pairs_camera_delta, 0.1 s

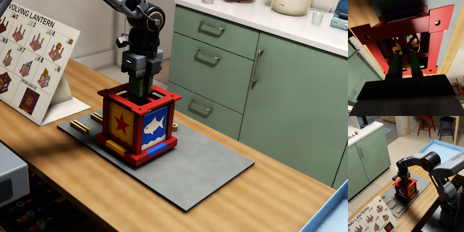R -87 -71 1103, -11 87 47, 65 -30 70, 21. Base. Camera 661, 10 -87 -47

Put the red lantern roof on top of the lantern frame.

position x=-1 y=+8 z=+3 rotation rx=+0.0 ry=+0.0 rz=+0.0 grip=-21 | base forward=+0 left=+0 turn_left=+0.0
